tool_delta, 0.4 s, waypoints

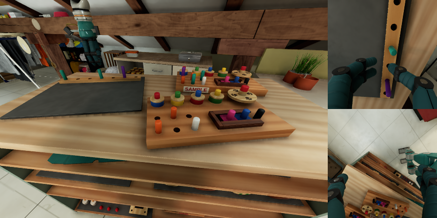R 386 -96 -123, 0 100 0, -85 0 -53, 126, tips 0 -75 146, 12 74 147, -12 74 147. L -307 127 555, 0 100 0, -13 0 99, 20, tips 0 19 146, 12 -18 146, -12 -18 146. Base. Head 46 36. Camera 239, 0 59 81, 100 0 0

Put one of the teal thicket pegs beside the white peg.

R500500500 L518528517499500501501t500500500i500500500m500500500 B500500500 E500500
